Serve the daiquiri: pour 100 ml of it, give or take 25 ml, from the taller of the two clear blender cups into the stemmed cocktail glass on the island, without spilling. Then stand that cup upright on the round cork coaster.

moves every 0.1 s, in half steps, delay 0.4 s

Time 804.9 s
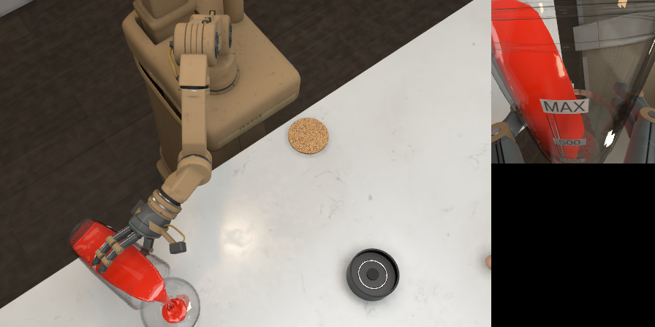C565 R438726305438536431465408484080t500453622i510548623m490548624e475678390

hold
hold
R500496500
hold
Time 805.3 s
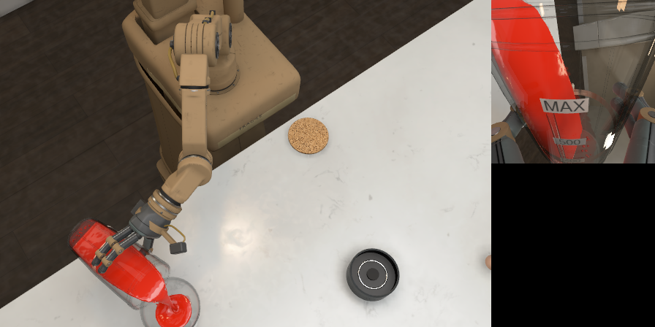C565 R438726305437536431465408483080t500453622i510548623m490548624e475678390

hold
hold
hold
hold
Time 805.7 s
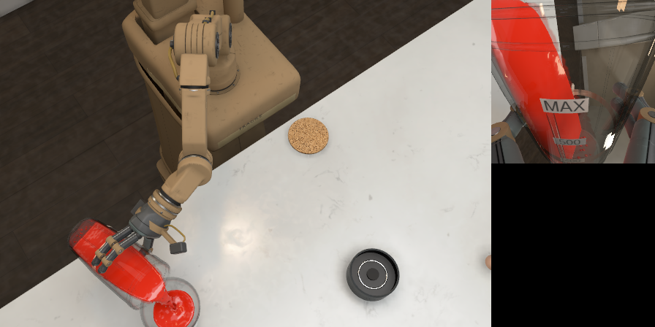C565 R438725305437536431465408483080t500453622i510548623m490548624e475678390

R503500499501500503500
hold
R501498498501500503500
hold
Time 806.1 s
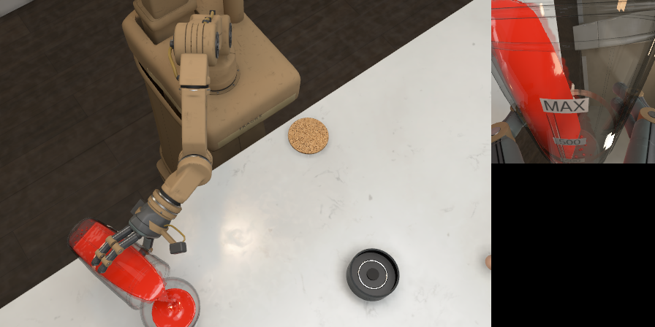C565 R438725305437536431465408483080t500453622i510548623m490548624e475678390

R500498500502500501500
hold
hold
hold
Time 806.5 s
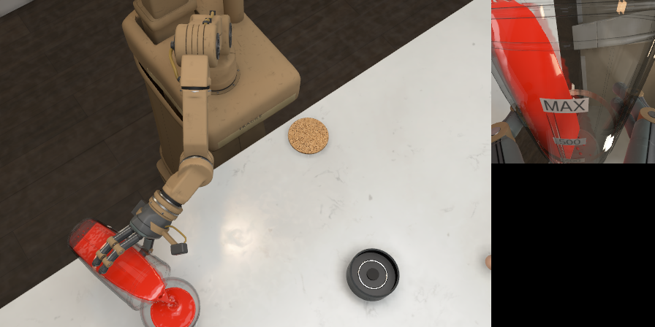C565 R438725305437536431467407482080t500453622i510548623m490548624e475678390

hold
hold
R499500502497500497500
R497504503493500491500
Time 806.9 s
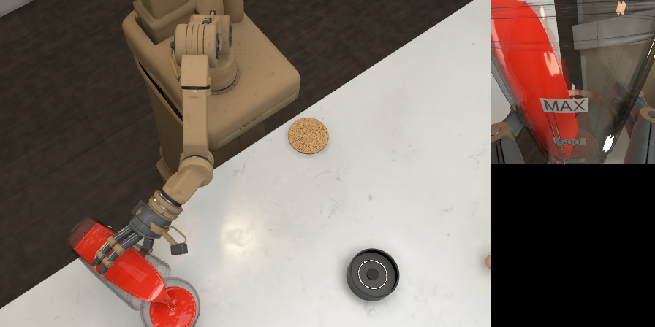C565 R438725305437536431467407482080t500453622i510548623m490548624e475678390

R497508503489500485500
R497510503486500481500
R497508503482500475500
R497508503481500472500
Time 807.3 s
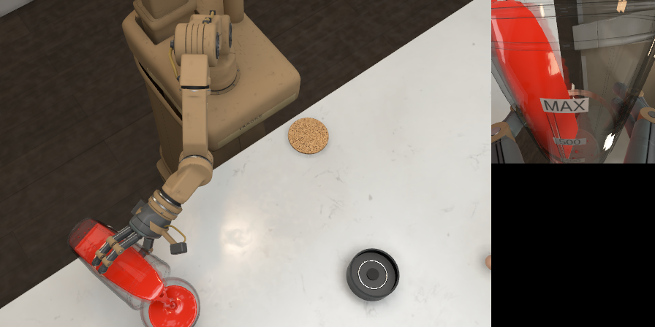C565 R438726305438536430464408484080t500453622i510548623m490548624e475678390

R497504501481500474500
R499502502481500474500
R497502503483500478500
R494504504486500481500
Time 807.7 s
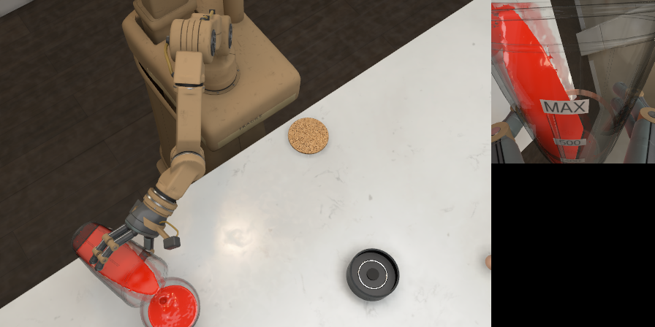C565 R437728305445538426448415496080t500453622i510548623m490548624e473677391

R494502504490500487500
R496502505495502491500
hold
R500500500500500500500
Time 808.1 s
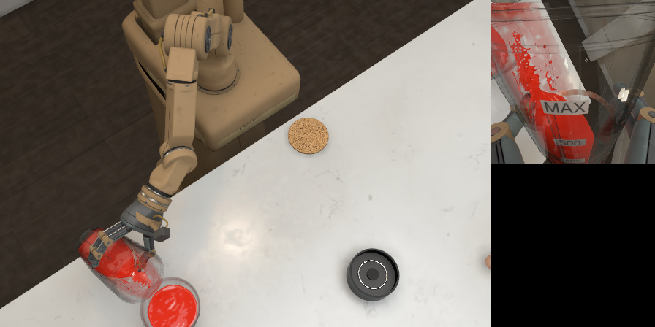C565 R437728306451537421435424505080t500453622i510548623m490548624e471676393

hold
hold
hold
hold
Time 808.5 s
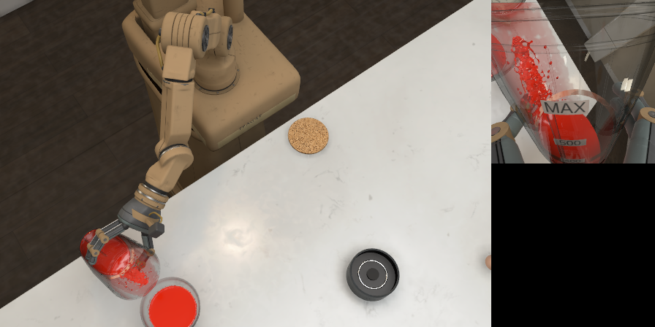C565 R436729306452536420431428509080t500453622i510548623m490548624e470675393

hold
hold
hold
hold
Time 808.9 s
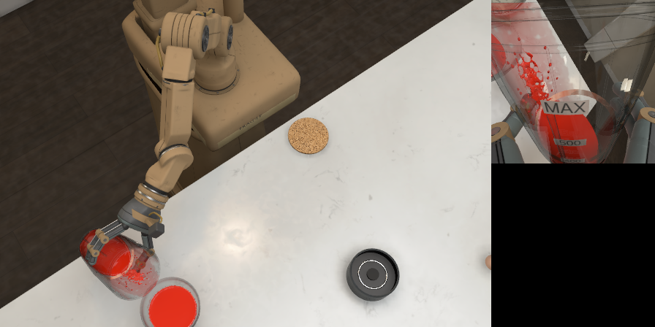C565 R436729306452536420431428509080t500453622i510548623m490548624e470676393

R500498500500500500500
R499492502499500497500
R501484503496500494500
R508474506490498487500
